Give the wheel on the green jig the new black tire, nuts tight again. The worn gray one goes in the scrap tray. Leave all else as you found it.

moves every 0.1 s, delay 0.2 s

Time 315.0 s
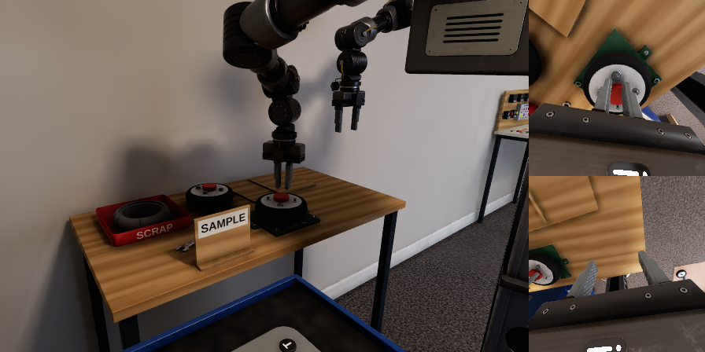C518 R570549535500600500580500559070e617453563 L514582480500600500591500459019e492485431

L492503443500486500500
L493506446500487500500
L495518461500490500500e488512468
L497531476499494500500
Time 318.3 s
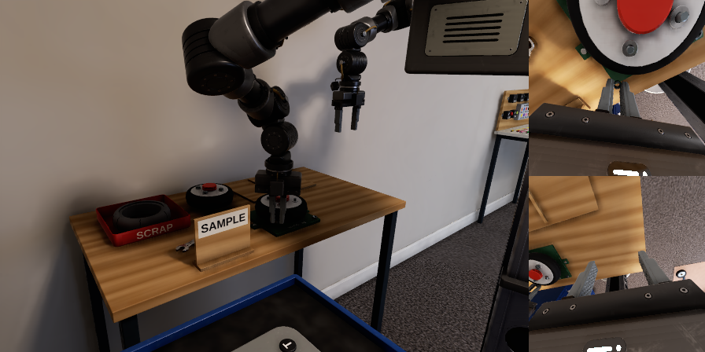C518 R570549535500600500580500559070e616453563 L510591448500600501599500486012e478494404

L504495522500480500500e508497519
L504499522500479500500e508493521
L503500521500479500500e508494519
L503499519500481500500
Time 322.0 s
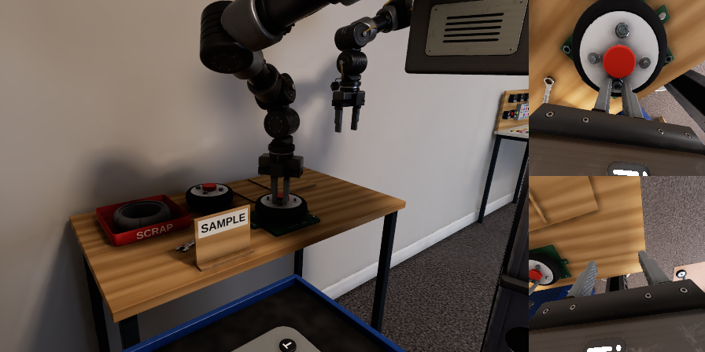C518 R570549535500600500580500559070e616453563 L512587463500600500598500482019e483487419

L501501500500484500500
L500501500500527500500e500491505
L499501500500555500500
L499500500500561500500
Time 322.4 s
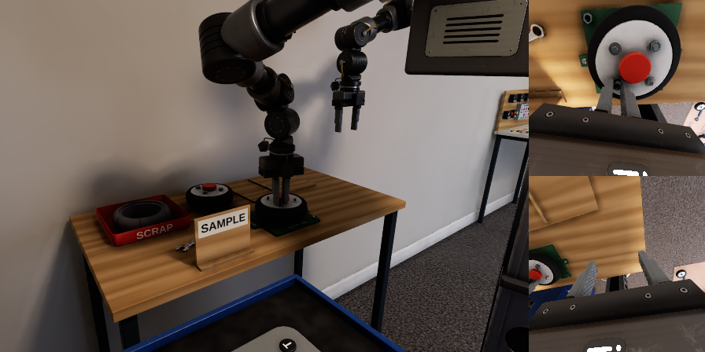C518 R570549535500600500580500559070e617453563 L512587463500600500596500528014e483492416

L498500500500563500500
L499500500500555500510e500484510
L499501500500516500505
L500501500500473500500
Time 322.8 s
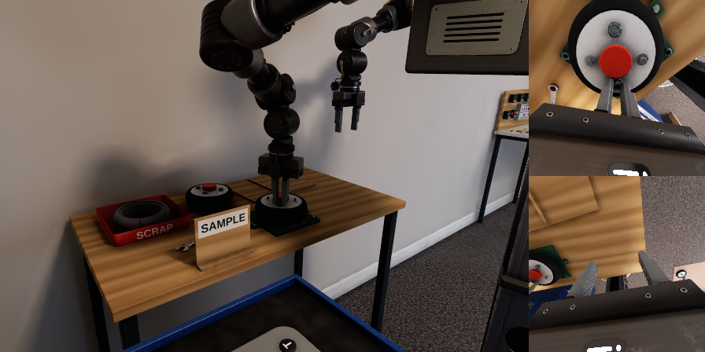C518 R570549535500600500580500559070e616453563 L512587463500600500587500451014e483486420

L500501500500446500500
L501501499500439500500e501516491
L502501499500437500500
L502500500500446500491
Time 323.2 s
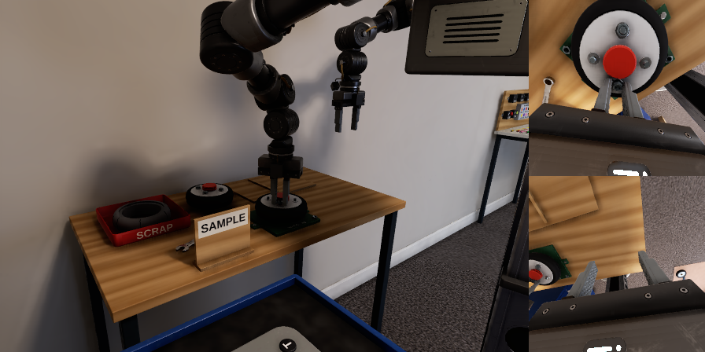C518 R570549535500600500580500559070e617453563 L512587463500600500598500482019e483487419

L501500500500484500500
L499500500500527500500e499492505
L499500500500555500500
L499500500500562500495
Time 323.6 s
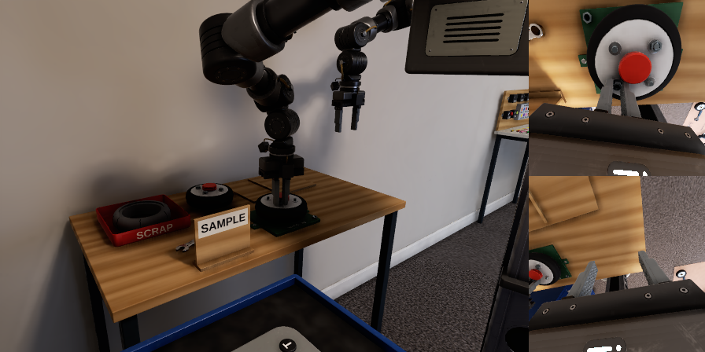C518 R570549535500600500580500559070e616453563 L512588463500600500596500529014e483492416

L499500500500563500500e500482511
L499500501500554500510
L499500500500516500505
L500500500500473500500
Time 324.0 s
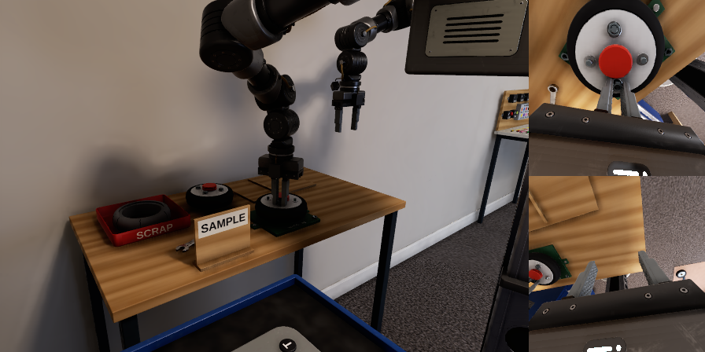C518 R570549535500600500580500559070e617453563 L512588463500600500587500450014e483486420

L500500499500445500500e500515491
L501500499500438500500
L501500500500438500500
L502500500500446500491
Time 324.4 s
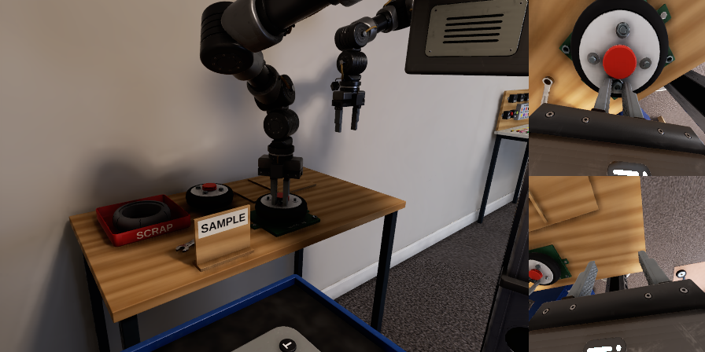C518 R570549535500600500580500559070e617453563 L512588463500600500598500482019e483487419

L501500500500484500500e501503499
L500500500500527501500
L499500500500555500500
L499500500500561500500e499484510
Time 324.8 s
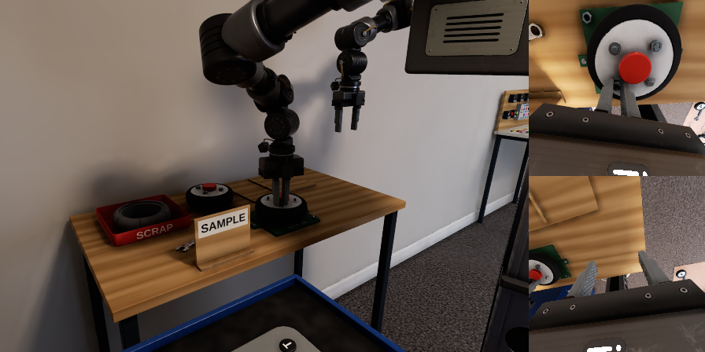C518 R570549535500600500580500559070e617453563 L512588463500600500596500528013e483492416

L498500500500561500500
L499500500500558500497
L499500500500540500500
hold
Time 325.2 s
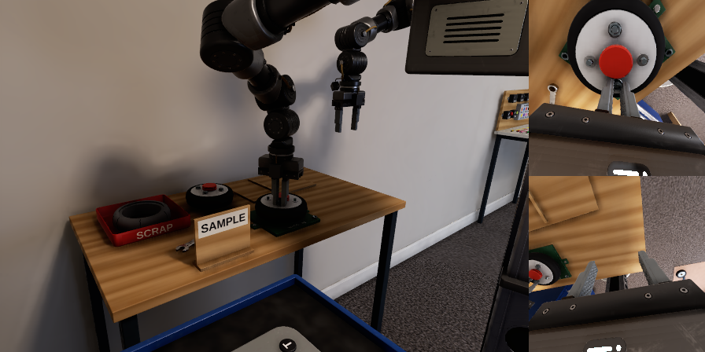C518 R570549535500600500580500559070e616453563 L512588463500600500592500460013e483486420

hold
hold
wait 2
L500500500500477500506e500503498
L500500500500454500500
